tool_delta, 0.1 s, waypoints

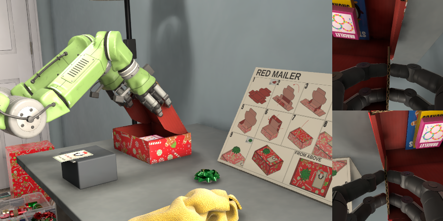R -24 251 1330, 53 78 33, -48 -5 88, 0, tips 18 -8 144, 18 5 143, -18 7 143, -18 -7 144. L -128 261 1506, 52 78 35, -59 4 80, 0, tips 19 8 130, 18 -6 130, -18 -6 130, -18 8 131. Base. Camera 1169, -1 19 98, 100 5 0

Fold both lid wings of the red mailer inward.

R530497509499472497500t500509495i500488493m500485492r500516492 L527503509502473502501t500492494i500514490m500515490r500484490 B500500500
